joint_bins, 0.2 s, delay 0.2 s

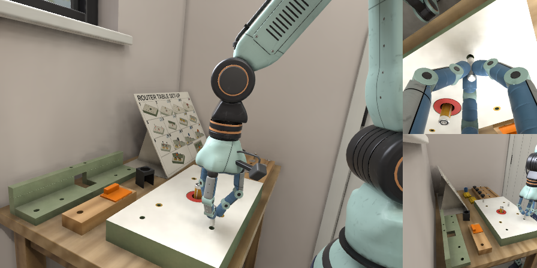R joints -12 -5 141 -4 34 -9, 254 60 61, 0 0 -100, 91 41 0, 4, tips 0 -8 146, 9 6 146, -9 5 146. Torso joints 171. Base. Camera 167 481 312, 29 -93 -23, -94 -32 10

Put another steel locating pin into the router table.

128 130 128 128 125 128 0 128 128 128 128 128 128 128 128 128 128 128 128 128
